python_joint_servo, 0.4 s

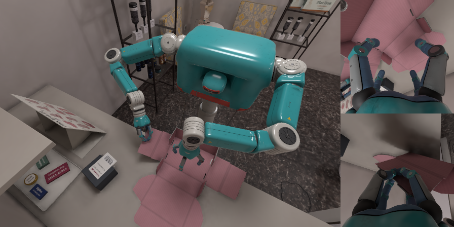R joints 38 68 -56 123 56 -45 -34, 441 -216 982, 44 46 -77, -27 89 38, 2, tips 0 -6 123, 6 0 123, 0 10 122, -9 0 122. L joints 77 19 -60 79 76 -99 -21, 470 15 1053, 0 -1 -100, 4 100 -1, 95, tips 0 54 123, 55 0 123, 0 -54 123, -55 0 123. Torso joints 555. Base. Camera 745 63 1696, -56 -27 -79, -44 90 1
right.servo_j([0.671, 1.194, -0.969, 2.140, 0.979, -0.782, -0.600])
right.gripper.move(0.002)
right.move_thumb(0.000, -0.006, 0.123)
right.move_index(0.006, 0.000, 0.123)
right.move_middle(0.000, 0.010, 0.122)
right.move_ring(-0.009, 0.000, 0.122)
left.servo_j([1.348, 0.325, -1.048, 1.372, 1.319, -1.724, -0.367])
left.gripper.move(0.095)
left.move_thumb(0.000, 0.054, 0.123)
left.move_index(0.055, 0.000, 0.123)
left.move_middle(0.000, -0.054, 0.123)
left.move_ring(-0.055, 0.000, 0.123)
torso.move(0.555)
base.move(0.000, 0.000, 0.000)

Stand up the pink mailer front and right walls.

right.servo_j([0.690, 1.259, -0.991, 2.077, 1.153, -0.691, -0.789])
right.gripper.move(0.000)
right.move_thumb(0.000, 0.011, 0.112)
right.move_index(-0.017, 0.000, 0.107)
right.move_middle(0.000, -0.009, 0.110)
right.move_ring(0.010, -0.001, 0.110)
left.move_index(0.054, 0.000, 0.124)
